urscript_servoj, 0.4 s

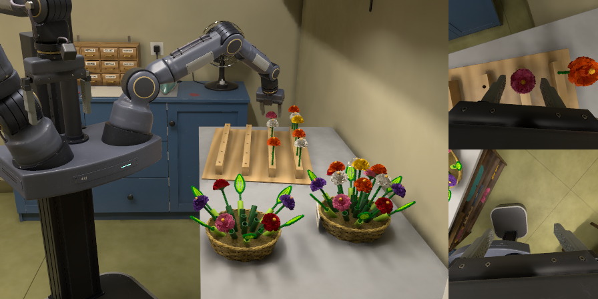R joints 0 6 16 95 -21 86 19, 389 -215 1204, 0 0 -100, 0 -100 0, 110. L joints 67 48 -35 58 16 39 27, 79 849 911, -18 36 -91, 89 46 0, 62. Torso joints 581. Base. Camera 1312 -613 1512, -67 64 -38, 69 73 2
servoj([-0.0064, 0.0993, 0.2753, 1.6497, -0.3628, 1.5030, 0.3277]) # right
rq_move(0) # right
servoj([1.1757, 0.8312, -0.6095, 1.0133, 0.2760, 0.6782, 0.4795]) # left
rq_move(110) # left
set_torso([0.581])
set_base([0.000, 0.000, 0.0000])

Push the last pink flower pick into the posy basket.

servoj([-0.0054, 0.0989, 0.2747, 1.6501, -0.3629, 1.5024, 0.3263]) # right
servoj([1.2049, 0.8774, -0.5939, 0.9721, 0.2881, 0.6662, 0.4755]) # left
set_base([0.000, 0.000, 0.0002])
